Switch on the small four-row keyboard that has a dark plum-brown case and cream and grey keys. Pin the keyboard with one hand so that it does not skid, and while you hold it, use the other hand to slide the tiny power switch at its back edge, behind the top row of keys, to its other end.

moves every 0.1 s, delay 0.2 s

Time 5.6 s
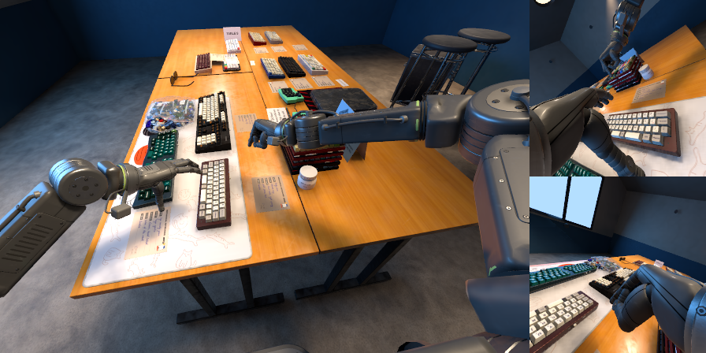C546 R488594379447584510459464584000t518537568i514541605m505536563r491534556l481532550e582538318 L448600342524595520435531431081t513523596i518398597m503397598r489397594l476400576e384588257

R477539510504486494500 L521515503511520514500
R479536509503487495500 L521515503511520514500
R483530507503489496500 L521515503510521514500
R487523505502492496500 L522515503510521514500
R492514503 L520515503510520513500
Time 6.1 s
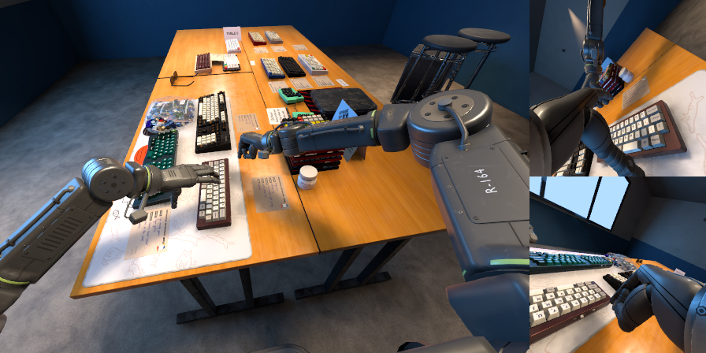C546 R479609383453588504441465572000t518537568i514541605m505536563r491534556l481532550e568544324 L456606344513595528414525455081t513523596i518398597m503397598r489397594l476400576e389589263

R496508501501497499500 L519514502509518512500
L516512501508515510500
L512509501506511508500
L508505500504507505500
L504503500502504503500
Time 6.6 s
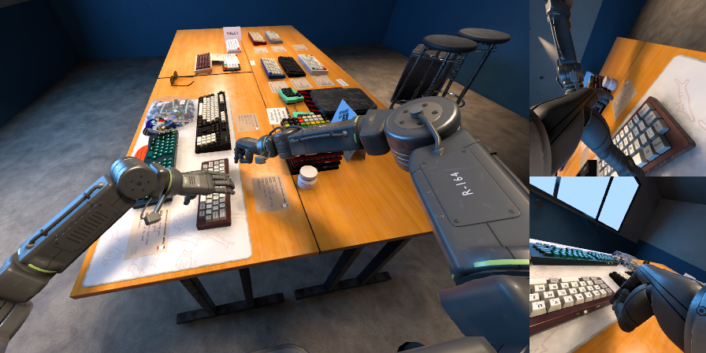C546 R477614384455589502435465568000t518537568i514541605m505536563r491534556l481532550e561548325 L462612345505593537403513480081t513523596i518398597m503397598r489397594l476400576e394591269

hold
L501500499
hold
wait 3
R501498498
L500499498
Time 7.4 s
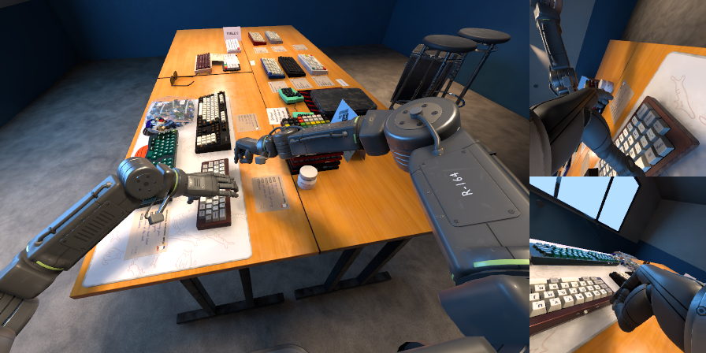C546 R477614384455589503435465568000t518537568i514541605m505536563r491534556l481532550e561548325 L464613346504592539402510485081t513523596i518398597m503397598r489397594l476400576e395591271

hold
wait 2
R499500499 L500500499
R493503497 L499507499
R487508496500500499500 L497516499
R485517495 L496525499
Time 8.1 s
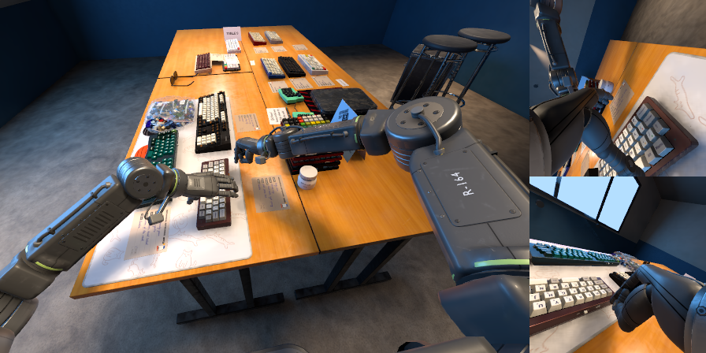C546 R477614384455589503435465568000t518537568i514541605m505536563r491534556l481532550e562548325 L464613345504592539402510485081t513523596i518398597m503397598r489397594l476400576e395591270

R488524496 L496531499
R493528497 L497532499
R497528498 L499530499
R500524498 L500524499
R501518499 L501518499
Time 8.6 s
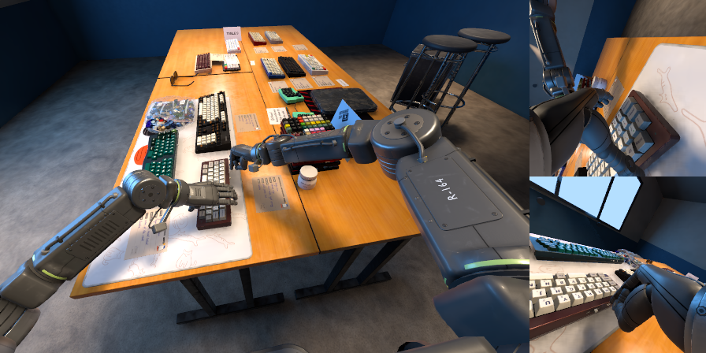C546 R472621383456590502435466568000t518537568i514541605m505536563r491534556l481532550e558553326 L462623345504592539402510485081t513523596i518398597m503397598r489397594l476400576e395594268

R501511499
hold
R500502499 L500501499
L500500499
hold
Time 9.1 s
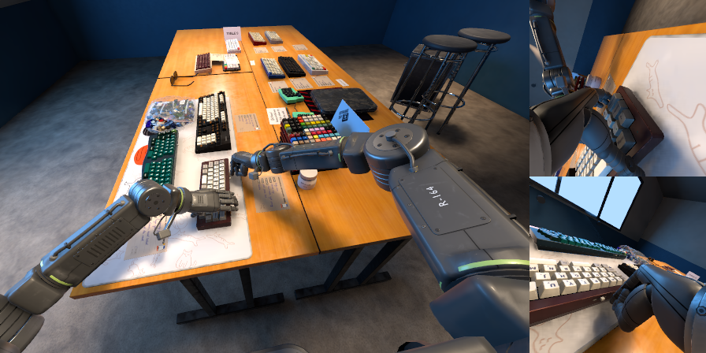C546 R472627383456590502435466568000t518537568i514541605m505536563r491534556l481532550e557559325 L462629345504592539402510485081t513523596i518398597m503397598r489397594l476400576e396596266

hold
Lt500498502i500504503m500503502r500503502l500502502
Lt500492505i500510506m500509505r500508505l500507506
Lt500488506i500513507m500512507r500512507l500511509
Lt500490505i500508504m500511505r500511506l500510507
Lt501494502m500499499r500505503l500504503
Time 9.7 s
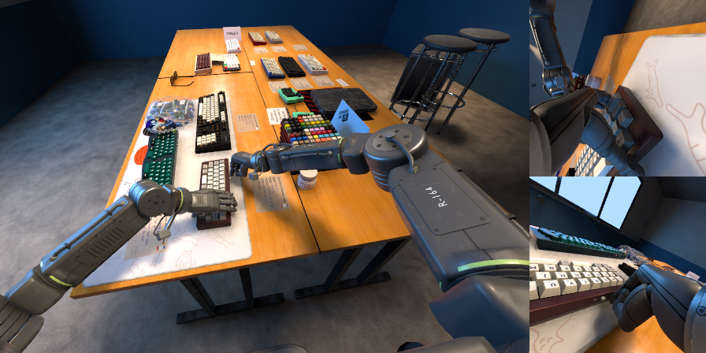C546 R472627383456590502435466568000t518537568i514541605m505536563r491534556l481532550e557560325 L462629345504592539402510485081t512520599i517404601m503403601r490403598l476405580e396596266

Lt502480505i500515504m500501498r500502501
Lt503462505i500525505m500507499r500506502
Lt503459504i499527505m500509501r500508502
Lt502459503i499528506m500512503r500509502l501501501
L501502499t501456501i500529506l501503502
L501503499
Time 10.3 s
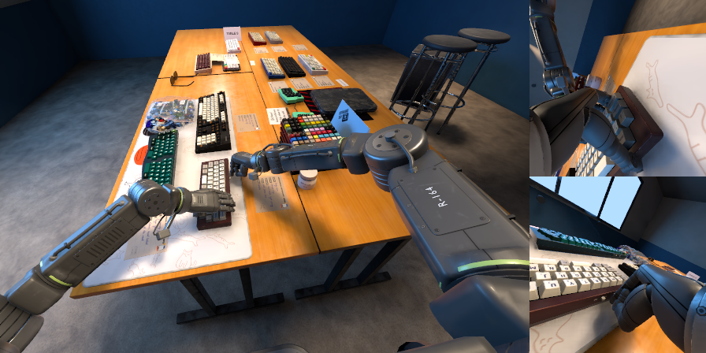C546 R472627383456590502435466568000t518537568i514541605m505536563r491534556l481532550e557560325 L462629345504592539402510485081t513514601i517408602m503409602r490409602l476411585e396596266

L500505499i500531506
L500507500
hold
Lt500459500i501534506m500515501
Lt499464501i502530507m501513501r502508502
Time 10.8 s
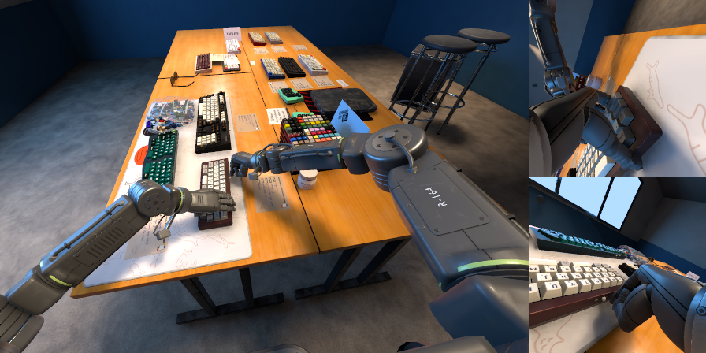C546 R472627383456590503435466568000t518537568i514541605m505536563r491534556l481532550e557560326 L462628345504592539402511485081t513512602i516405601m503408604r489408601l477414587e396596267

Lt498474502i502526507m501510501r502506502
L500507499t498484502i502521507m500508501r502506502
Lt498494500i502517506m500506501r501505502
Lt499501499i502514506m500504501
R498500499500499500500 Lt500503498i503513506m500503501
